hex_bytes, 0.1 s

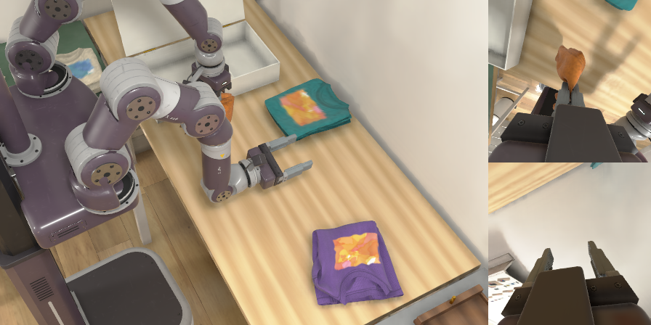R 133 1137 952, 89 0 46, -45 -21 87, 70. L -82 1112 1093, 0 100 0, 69 0 -72, 7. Base. Camera 1313, 0 78 63, 100 0 0

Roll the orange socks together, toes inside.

8008008008008008004238207E17DA7FC7F9728EFA800800800
